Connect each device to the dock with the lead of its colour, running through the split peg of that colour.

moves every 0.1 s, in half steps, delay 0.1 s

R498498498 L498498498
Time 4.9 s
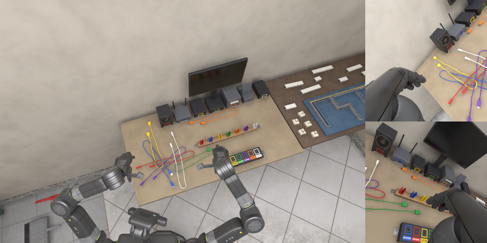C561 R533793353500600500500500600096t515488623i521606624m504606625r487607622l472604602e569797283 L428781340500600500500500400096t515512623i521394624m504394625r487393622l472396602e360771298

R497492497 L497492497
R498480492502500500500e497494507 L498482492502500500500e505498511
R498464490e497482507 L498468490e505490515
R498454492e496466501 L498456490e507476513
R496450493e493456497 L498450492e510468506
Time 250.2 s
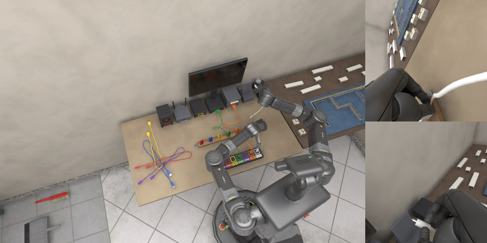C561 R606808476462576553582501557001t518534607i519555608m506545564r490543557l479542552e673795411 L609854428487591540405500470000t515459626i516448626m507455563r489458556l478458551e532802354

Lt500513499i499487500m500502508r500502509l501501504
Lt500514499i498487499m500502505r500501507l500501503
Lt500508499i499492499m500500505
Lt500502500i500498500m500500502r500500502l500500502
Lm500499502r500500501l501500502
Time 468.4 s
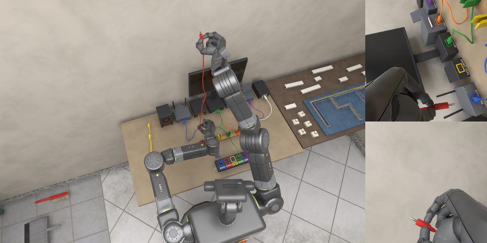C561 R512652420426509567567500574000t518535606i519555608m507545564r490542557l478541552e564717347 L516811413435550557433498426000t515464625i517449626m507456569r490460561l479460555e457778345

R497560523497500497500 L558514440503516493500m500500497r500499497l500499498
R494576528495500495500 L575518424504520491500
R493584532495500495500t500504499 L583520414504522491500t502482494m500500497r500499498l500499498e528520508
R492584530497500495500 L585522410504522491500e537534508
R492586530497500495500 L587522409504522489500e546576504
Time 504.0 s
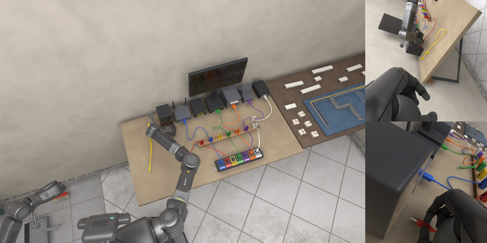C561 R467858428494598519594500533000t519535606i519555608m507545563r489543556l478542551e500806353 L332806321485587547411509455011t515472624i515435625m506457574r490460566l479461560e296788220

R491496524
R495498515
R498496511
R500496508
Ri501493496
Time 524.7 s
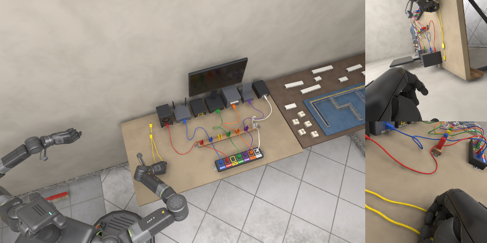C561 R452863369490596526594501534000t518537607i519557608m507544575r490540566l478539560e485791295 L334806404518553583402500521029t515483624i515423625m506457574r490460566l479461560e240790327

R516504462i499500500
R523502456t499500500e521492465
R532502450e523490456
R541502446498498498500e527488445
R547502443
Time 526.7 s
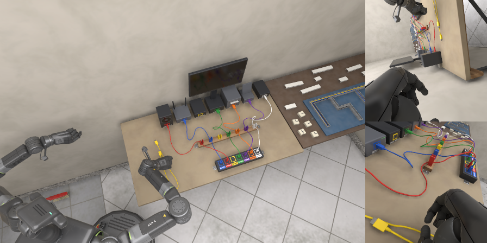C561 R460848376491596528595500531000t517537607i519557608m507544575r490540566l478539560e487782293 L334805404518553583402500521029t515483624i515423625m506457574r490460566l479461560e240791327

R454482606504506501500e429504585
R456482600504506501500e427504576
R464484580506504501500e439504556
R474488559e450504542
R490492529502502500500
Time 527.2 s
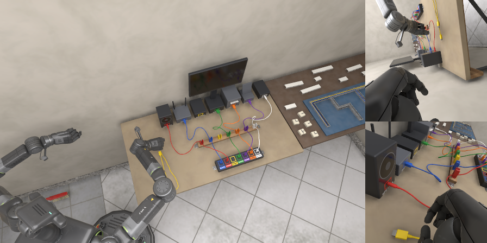C561 R448843403491594532597500526000t517537607i519557608m507544575r490540566l478539560e469783315 L333806404518553583402500521029t515483624i515423625m506457574r490460566l479461560e240791327

R498496509
hold
hold
hold
hold
R503496497
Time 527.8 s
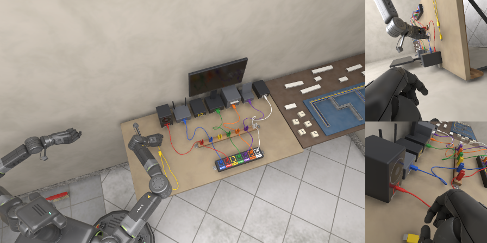C561 R447843407491594533597500525000t517537607i519557608m507544575r490540566l478539560e465783318 L333806404518553583402500521029t515483624i515423625m506457574r490460566l479461560e240790327

hold
hold
hold
R500512498502496500500t500494500i499506500
R500526498502492500500t500489501i499511500
R500534498500492500500t500489501
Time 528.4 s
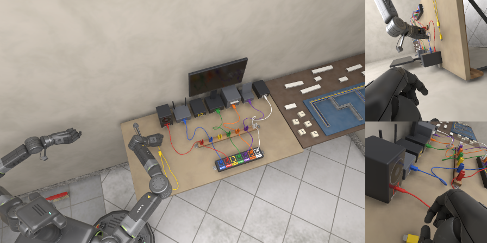C561 R447843407491594533596500526000t517536607i518558608m507544575r490540566l479539560e465784317 L333806404518553583402500521029t515483624i515423625m506457574r490460566l479461560e240790327

R500532498500492502500i499506500
R498532498500490502500t500498499
R500532498500490500500
R500532498500490500500
R500530500500492500500
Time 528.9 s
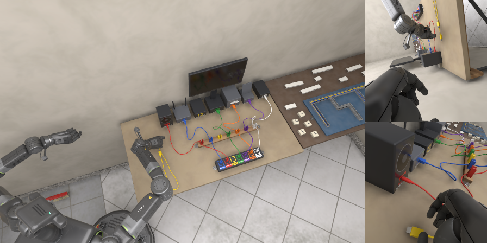C561 R446853407488594532594500534015t517526607i517568608m507544575r490540566l479539560e466789316 L333806404518553583402500521029t515483624i515423625m506457574r490460566l479461560e240790327

R500532500500494500500e495510503
R498532498500494500500
R500528498
R502524498500498500500
R502514498
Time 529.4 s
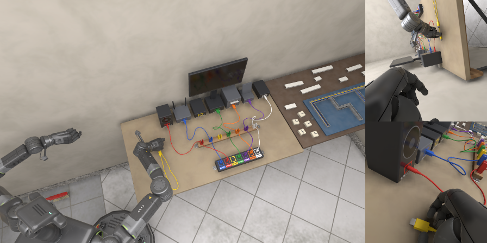C561 R446862408486594531592500540015t517526606i517568608m507544575r490540566l478539560e465792316 L333806404518553583402500521029t515483624i515423625m506457574r490460566l479461560e240790327

R500504498
hold
hold
Rt500505500i501495500
hold
R502502498
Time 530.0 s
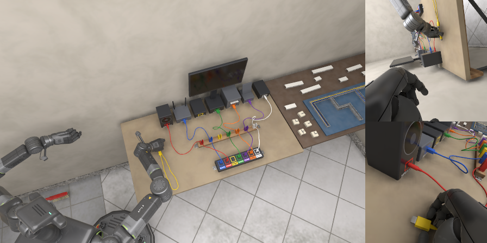C561 R445863408486594531591500540012t518528606i518566608m507544575r490540566l479539560e465793316 L333806404518553583402500521029t515483624i515423625m506457574r490460566l479461560e240790327

Ri500495500
hold
Rt499502500i500495500
Rt500500499i501498499m500500499
Rt500506497i501493496m500500497r500500498l500500498
Rt501512494i502489493r500500497l501500497
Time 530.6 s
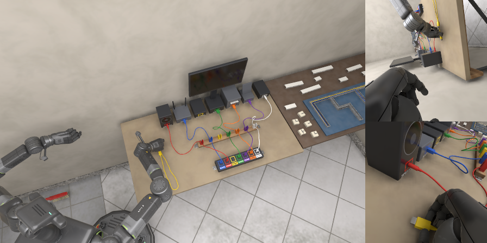C561 R446864408486594531592500540006t518531606i518560608m507544575r490540566l479539560e465794316 L333806404518553583402500521029t515483624i515423625m506457574r490460566l479461560e240790327

Rt501514494i502488493m500500497
Rt501515494i503486493m500500497r500500497l501501497
Rt501514493m500500497r500500497
Rt501514493i502485492m500500497l500500498
R502500498t501515492i499485491m500500497r500500497l500500498
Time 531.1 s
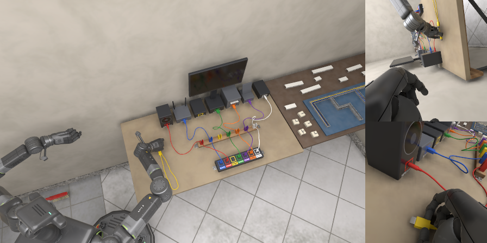C561 R445864408486594531591500540004t518533606i522560608m507544570r491540562l479540556e465794316 L333806404518553583402500521029t515483624i515423625m506457574r490460566l479461560e240790327

hold
Rm500500497r499500497l500501498
hold
Rt502515492m500500497r500501498l500501498
R501488496
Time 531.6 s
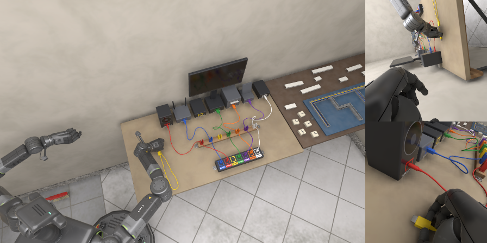C561 R445863408486594531591500540004t518533606i518560608m507544565r490540558l479541553e465793316 L333806404518553583402500521029t515483624i515423625m506457574r490460566l479461560e240790327

R501464496
R500428498504500501500t501513493i503486492m500501499r499501499l500501499
R495400497509502502500t500508496i502490495m500501499e519450492
R490386494513504505500t500506497i501492496r499501499e524444487
R484382491521504510500r500502499e528452479 L501498496
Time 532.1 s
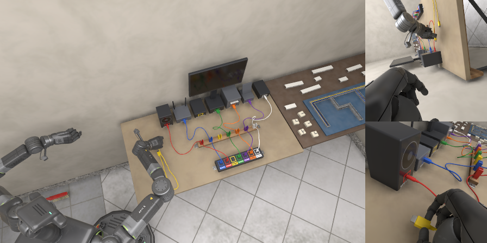C561 R445851408486593534592499540005t519533606i519560608m507545563r490542556l478542551e468787315 L334805404518553583402500521029t515483624i515423625m506457574r490460566l479461560e240790327

R479386490527506512500t500507496e527464476
R475384489534506513500t500509495i502490495e522466479
R473384488536508515500t501508496i502491495e520470479 L503498495
R473386488536508515500t500507496e517474482
R473386490536508513500e510474488 L505496495
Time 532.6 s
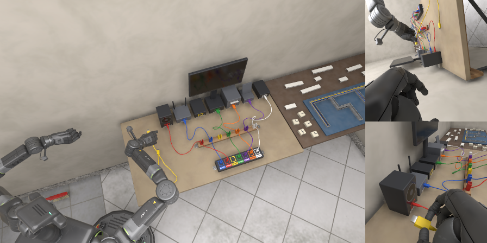C561 R439820407479579557594499534005t519532606i518560608m507545563r490543556l478542551e474777309 L334806403518553583402500521029t515483624i515423625m506457574r490460566l479461560e240790326

R473386490534506513500t500506497i501492496e506474490 L507496494
R476386491534506513500e503472493 L513498493500498500500
R477388491532506514500e499472496 L517498492
R476386491531506512500e492470502 L523496491500496500500
R476384491529506512500e489470505 L526496490
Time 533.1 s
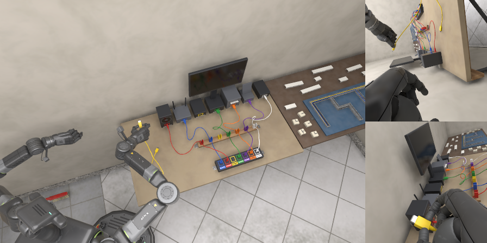C561 R431789405476555580596501528005t519532607i518560608m507545563r490543556l478542551e476769307 L336806402517553583402500520029t515483624i515423625m506457574r490460566l479461560e241791328

R476386491529506512500e485470507 L532498487500496500500
R478386493527506510500e483468508 L536498486500496500500
R480386492527506510500e477480515 L540496487500494500500
R480382492527506510500e475486518 L544496486500494500500
R482388492524504509500t500507496e473476516 L548498483500494500500
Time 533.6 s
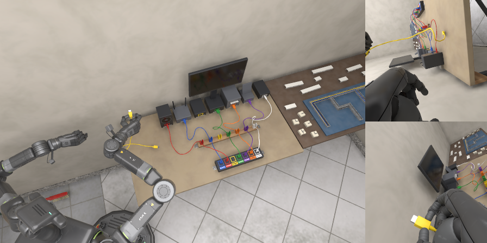C561 R425757404477530592597504523005t519532607i518560608m507545563r490543556l478542551e472762309 L344805400514553583401500516029t515483624i515423625m506457574r490460566l479461560e246795334

R482388494524504507500e473478516 L549496483502494500500
R486402493520504508500t500506497e470488521 L548496483502494500500
R489424494516504507500t500507497e477492515 L540498485500496502500
R495450497e483486508 L525496491500496500500
R497478497504500501500t500508496i502491495 L511498494500498500500
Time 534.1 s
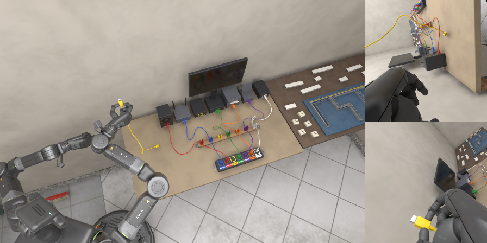C561 R421730404479511597598507520005t519532606i518560608m507545563r490543556l478542551e464757314 L356805397509553584401500511029t515483624i515423625m506457574r490460566l479461560e256801343

Rt500507497i502492496
R501500496
Ri501492496
hold
hold
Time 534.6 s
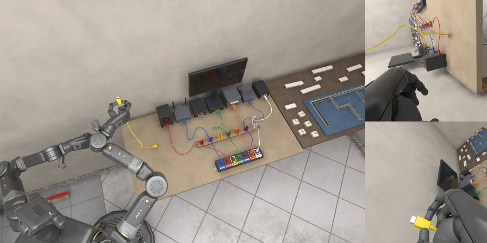C561 R420728404479509597598507521005t518532607i519560608m507545563r490543556l478542551e464756314 L357805396508553584400500510029t515483624i515423625m506457574r490460566l479461560e258802344

hold
hold
hold
hold
hold
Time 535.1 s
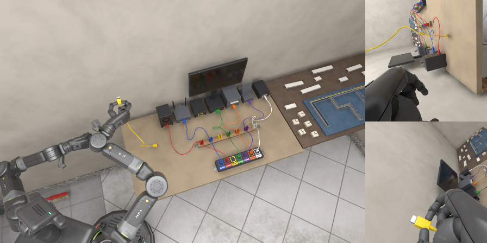C561 R420728404479509597598507521005t518532607i518560608m507545563r490543556l478542551e464756314 L357805396508553584400500510029t515483624i515423625m506457574r490460566l479461560e258802344

hold
hold
hold
R502498498
hold
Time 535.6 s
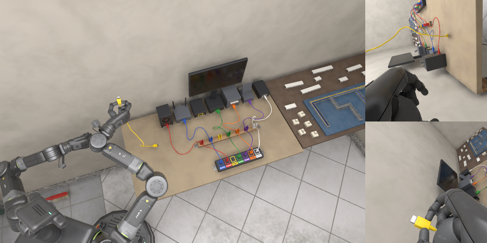C561 R420728404479509597598507521005t518532607i518560608m507545563r490543556l478542551e464756314 L357805396508553584400500510029t515483624i515423625m506457574r490460566l479461560e258802344

hold
hold
hold
hold
R527494502503506497500 L519496494
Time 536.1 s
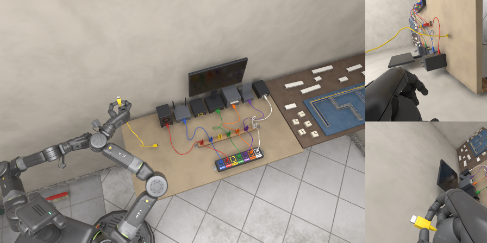C561 R420728404479509597598507521005t518532607i518560608m507545563r490543556l478542551e464756314 L357805396508553584400500510029t515483624i515423625m506457574r490460566l479461560e258802344

R557490508505512495500 L541496491500498500500
R591486515509518494500e523502483 L565498488
R604482518511520494500e526500478 L579498485500498500500
R591470513509518494500 L584496482500496500500
R563462507507512494500 L580494482
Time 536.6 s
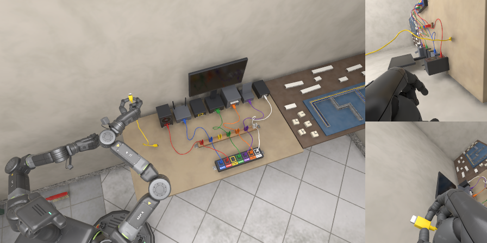C561 R437725407491504599600501509005t518532607i518560608m507545563r490543556l478542551e468757311 L369805394507553584400500509029t515483624i515423625m506457574r490460566l479461560e270806352

R533456501505508497500 L570496485502498500500
R510458500 L559498487502498500500
R500456498 L553498488500498500500
R498458498 L551496489500498500500
R499460496e487476499 L551496489
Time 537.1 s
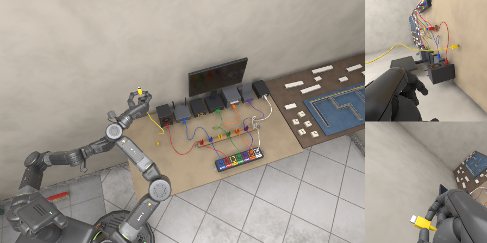C561 R446715409497501600600499503005t518532607i518560608m507545563r490543556l478542551e467754310 L387805391505553585400500506029t515483624i515423625m506457574r490460566l479461560e291808359

R499460496 L549498489500498500500
R499456496 L552498486
R497452497 L559496487500498500500
R498436498 L579496485502498500500
R498418498e463454500 L598496480502496500500
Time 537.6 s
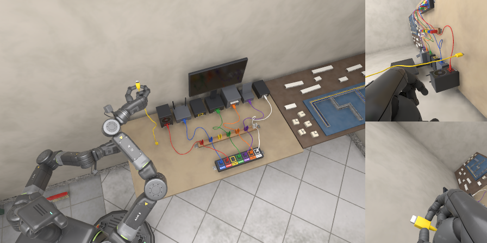C561 R446704409497501600600499503005t518532607i518560608m507545563r490543556l478542551e463748310 L401805388503553584400500504029t515483624i515423625m506457574r490460566l479461560e307808362

R499404496e452444498 L614498477500496500500
R499398494t500507496e444444498 L620496476500496498500
R497398495t500509495i502490494e433444500 L622498475500496498500e612468479
R497404497t500510495i502488494e426446498 L612494477e595436485
R495422497t501512494i503487493 L590496482502498500500e573426488
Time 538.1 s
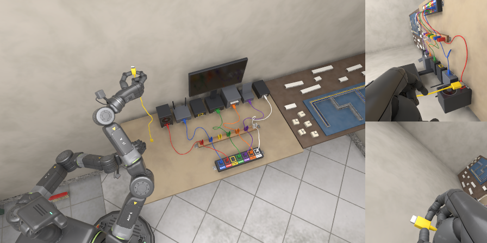C561 R447680409497501600600499503005t518532606i518560608m507545563r490543556l478542551e450734310 L431805383500553584400500500029t515483624i515423625m506457574r490460566l479461560e336803358

R495440497t501514493i503486492 L567496487e553434488
R495468497t501515492i503484490 L533498493500498498500e527464492
R496488499 L508498498e508488498
Rt502515492
Rt502511495i501488493
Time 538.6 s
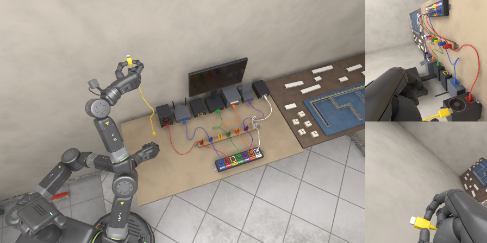C561 R447667408497501600600499503005t517533606i520560608m507545563r490543556l478542551e437726309 L446804380498553585400500497029t515483624i515423625m506457574r490460566l479461560e349791356

Rt501506497i500492496
hold
R495498495t501506497
R493498495 L496496499
L496496499
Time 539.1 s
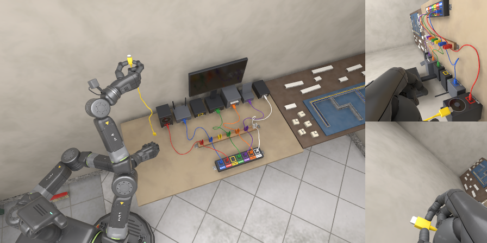C561 R446667408497501600600499503005t518532607i518560609m507545563r490543556l478542551e437726309 L446804380498553585400500498029t515483624i515423625m506457574r490460566l479461560e348791356

hold
R495498497
hold
hold
hold
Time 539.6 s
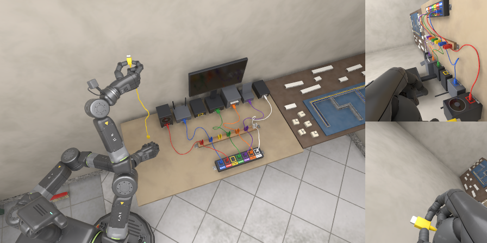C561 R446667408497501600600499503005t518532607i518560609m507545563r490543556l478542551e437726309 L446804380498553585400500498029t515483624i515423625m506457574r490460566l479461560e348791356

hold
hold
hold
hold
hold
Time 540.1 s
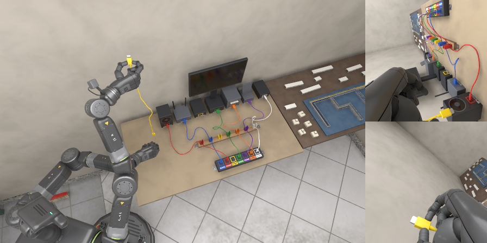C561 R446668408497501600600499503005t518532607i518560609m507545563r490543556l478542551e437726309 L446804380498553585400500498029t515483624i515423625m506457574r490460566l479461560e348791356

hold
hold
hold
hold
hold
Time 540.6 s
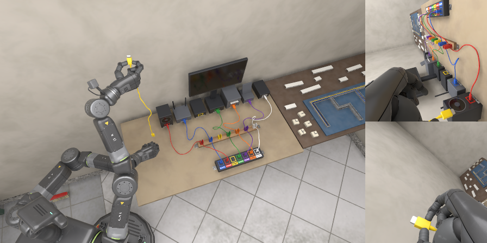C561 R446668408497501600600499503005t518532607i518560609m507545563r490543556l478542551e437726309 L446804380498553585400500498029t515483624i515423625m506457574r490460566l479461560e348791356

hold
hold
hold
hold
hold
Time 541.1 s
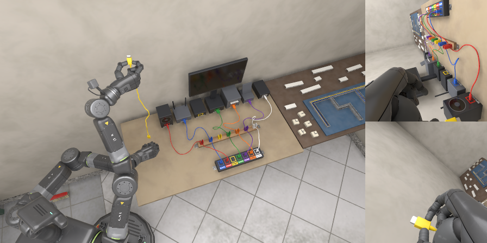C561 R446668408497501600600499503005t518532607i518560609m507545563r490543556l478542551e437726309 L446804380498553585400500498029t515483624i515423625m506457574r490460566l479461560e348791356

hold
hold
hold
hold
hold
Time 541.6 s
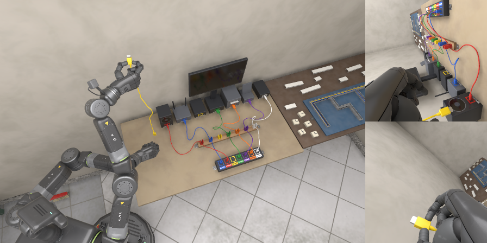C561 R446668408497501600600499503005t518532607i518560609m507545563r490543556l478542551e437726309 L446804380498553585400500498029t515483624i515423625m506457574r490460566l479461560e348791356

hold
hold
hold
hold
hold
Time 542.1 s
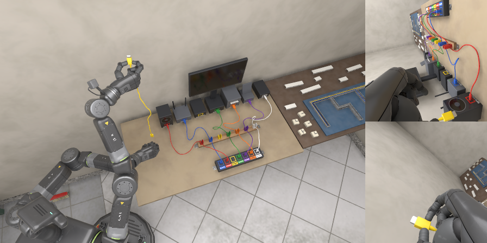C561 R446668408497501600600499503005t518532607i518560609m507545563r490543556l478542551e437726309 L446804380498553585400500498029t515483624i515423625m506457574r490460566l479461560e348791356

hold
hold
hold
hold
hold
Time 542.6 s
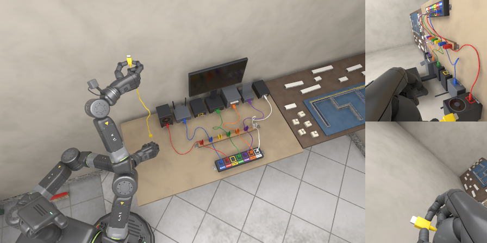C561 R446668408497501600600499503005t518532607i518560609m507545563r490543556l478542551e437726309 L446804380498553585400500498029t515483624i515423625m506457574r490460566l479461560e348791356

hold
hold
hold
hold
hold
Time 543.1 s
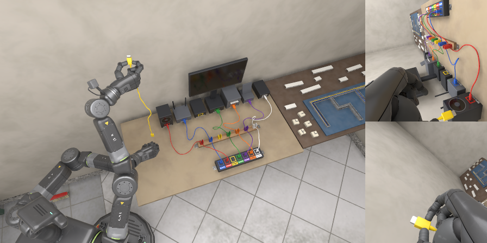C561 R446668408497501600600499503005t518532607i518560609m507545563r490543556l478542551e437726309 L446804380498553585400500498029t515483624i515423625m506457574r490460566l479461560e348791356

hold
hold
hold
hold
hold
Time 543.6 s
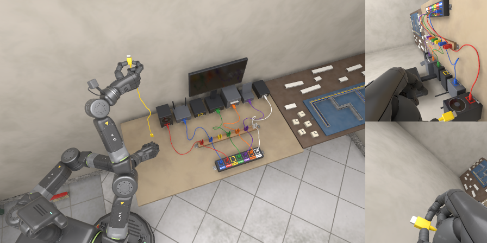C561 R446668408497501600600499503005t518532607i518560609m507545563r490543556l478542551e437726309 L446804380498553585400500498029t515483624i515423625m506457574r490460566l479461560e348791356

hold
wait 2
L494512520t500495500i500503500e487490507
L491528545502502500500t500494500i500504500e477474515
L488536566504500499500i500504500e475476516
L488534576t500497500i500504500e480496511
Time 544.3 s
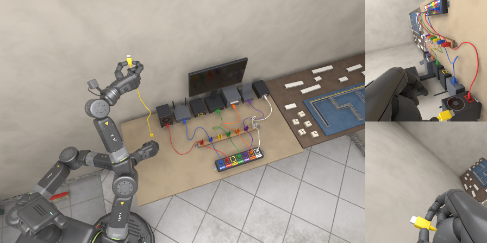C561 R446667408497501600600499503005t518532607i518560609m507545563r490543556l478542551e437726309 L446807384498553585400500498024t515480624i516425625m506457574r490460566l479461560e346788357

L492522565e489506505
L494514548t501489498i501511498m500500498r500500498l500499498
L497502523t500499500i500501500m500499500r500500499l501500500
L497498507t501490498i501510498m500499499r500500499l501500499
Lt499505501i499496501m500500501r500500501l500500501
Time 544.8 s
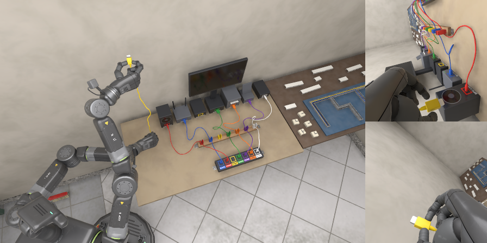C561 R446667408497501600600499503005t518532607i518560609m507545563r490543556l478542551e437726309 L444813399498552586400500498012t516472623i516433624m506457573r490460565l479461559e343788359

hold
hold
Lm500500501
Lt500497500i499502500
Lt500495500i499504500
Li500505500
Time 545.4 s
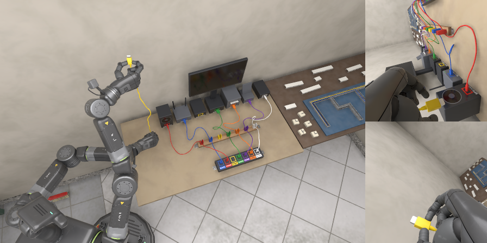C561 R446668408497501600600499503005t518532607i518560609m507545563r490543556l478542551e437726309 L444813400498552586400500498018t515476624i515430625m506457574r490460566l478461560e343788359

Lt500496500i500505500
Lt500496500i500505500
Li500505500
Lt500497500i501506500
Lt500497500i501506500
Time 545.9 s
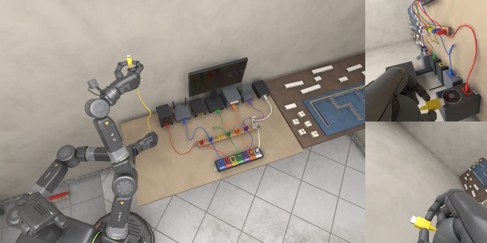C561 R446668408497501600600499503005t518532607i518560609m507545563r490543556l478542551e437726309 L444813400498552586400500498007t515469624i515437626m506457574r490460566l478461560e343788359

Lt500501500i500502500
Lt501494498i501506498m500500499r500500499l501500499
Lt501488497i501510496m500500497r500500497l501500497
Lt501485495i502513495
Lm500500497r500500497l501500497
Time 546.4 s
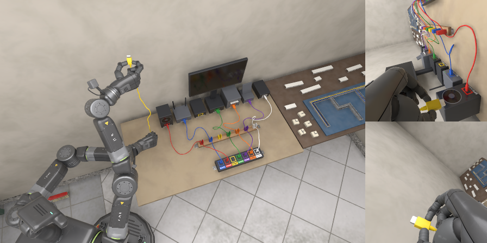C561 R446668408497501600600499503005t518532607i518560609m507545563r490543556l478542551e437726309 L444813400498552586400500498005t515468624i516441625m506457573r490460565l479461559e343788359

Lt501486495i502513495m500500497r500500497l501500498
Lm500500497l501500498
Lm500500497r500500497l500500498
hold
Lm500500497r500499497l500500498
Rt499506497i502492495
Lt502486496m500500497r500499498l500499498
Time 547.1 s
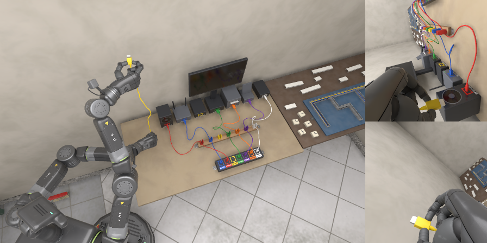C561 R446668408497501600600499503005t518532607i518560609m507545563r490543556l478542551e437726309 L444813400498552586400500498004t515467624i516441625m506456568r490460559l479461554e343788359

hold
Lm500500497r499499499
hold
Lm500499498r500499499l500499499
hold
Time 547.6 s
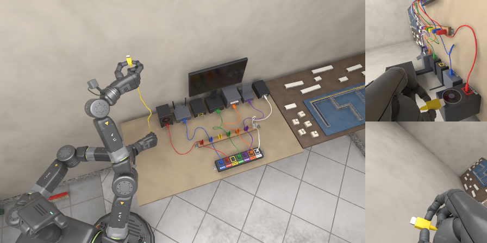C561 R446668408497501600600499503005t517532607i519560608m507545563r490543556l478542551e437726309 L444813400498552586400500498004t515467624i516441625m506456563r490459557l478459552e343788359

hold
Lr500499499
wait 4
B500495502
B500487505
B500478508
R509498494500500500500 B500470511
